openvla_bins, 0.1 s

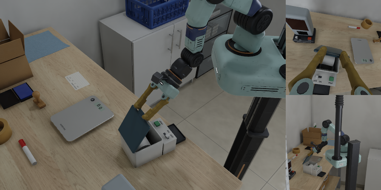R 2 48 797, -65 73 20, -48 -60 64, 40. Camera 796, 1 -73 -68

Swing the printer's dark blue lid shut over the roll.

136 131 138 126 125 131 80
